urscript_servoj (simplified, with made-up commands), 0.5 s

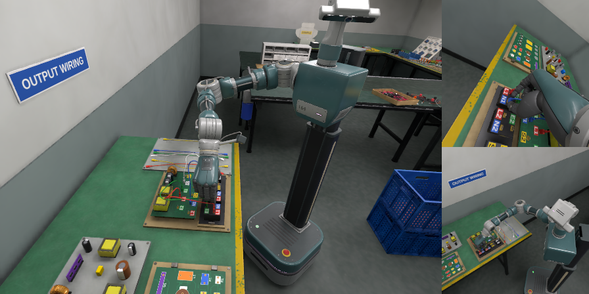R joints 74 32 -82 90 71 -49 19, 598 35 880, -5 13 -99, 73 68 5, 4, tips 15 33 124, 16 60 126, 6 44 74, -10 40 66, -21 39 60. Torso joints 654. Base. Camera 942 457 1425, -55 -64 -54, -78 62 5
servoj([1.2868, 0.5563, -1.4231, 1.5714, 1.2447, -0.8607, 0.3248])
rq_move(245)
set_thumb([0.015, 0.033, 0.124])
set_index([0.016, 0.060, 0.126])
set_middle([0.006, 0.044, 0.074])
set_ring([-0.010, 0.040, 0.066])
set_little([-0.021, 0.039, 0.060])
set_torso([0.654])
set_base([0.000, 0.000, 0.0000])

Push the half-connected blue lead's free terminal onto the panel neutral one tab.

servoj([1.2847, 0.5594, -1.4233, 1.5792, 1.2334, -0.8612, 0.3424])
rq_move(255)
set_thumb([0.015, 0.042, 0.123])
set_index([0.017, 0.052, 0.124])
set_middle([0.006, 0.043, 0.074])
set_ring([-0.010, 0.041, 0.066])
set_little([-0.021, 0.039, 0.059])
set_base([0.000, 0.000, 0.0003])
